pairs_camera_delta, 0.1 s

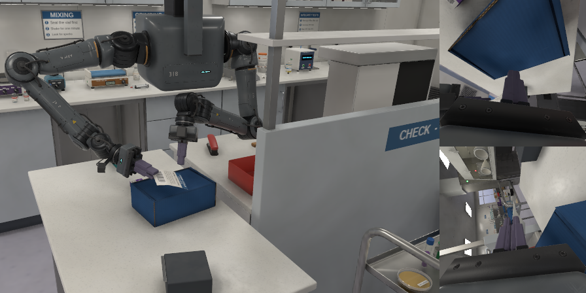R -210 84 1260, 85 41 -33, -27 88 40, 4. L -134 51 1391, -9 99 -12, 99 7 -11, 0. Base. Camera 725, 3 -93 -36

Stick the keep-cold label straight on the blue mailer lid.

R: position x=-3 y=-20 z=+47 rotation rx=+2.5 ry=-5.2 rz=+0.4 grip=-4 | L: position x=+0 y=+0 z=+0 rotation rx=+0.0 ry=+0.0 rz=-0.1 | base forward=+0 left=+0 turn_left=+0.0
